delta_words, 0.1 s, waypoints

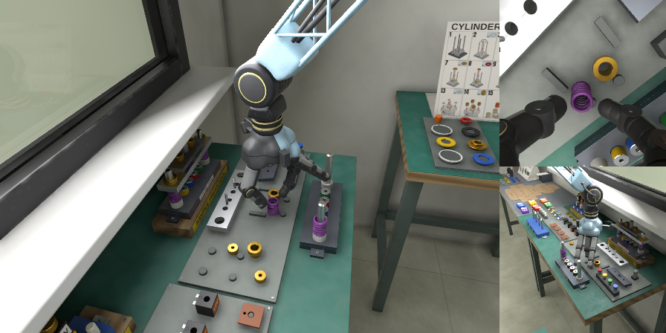R 18 502 561, 3 100 2, 87 -4 49, 33, tips 0 -29 176, 30 125 157, 0 27 178, -30 125 157. Camera 561, -4 60 80, 100 7 0

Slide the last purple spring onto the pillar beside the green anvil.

R down 10 away 1 tipaway 0 close 1t500501500i500499501m500499500r500500500
